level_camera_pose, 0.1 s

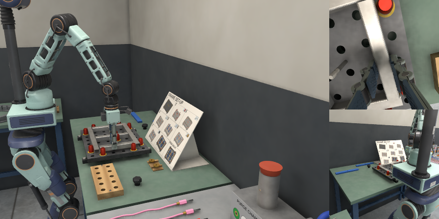R -253 580 1326, 0 100 0, 34 0 -94, 24. Base. Camera 1454, 0 29 96, 100 1 0
R437645582500600500534500406024 B500500500

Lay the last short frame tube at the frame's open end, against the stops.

R437646582500600500534500406000
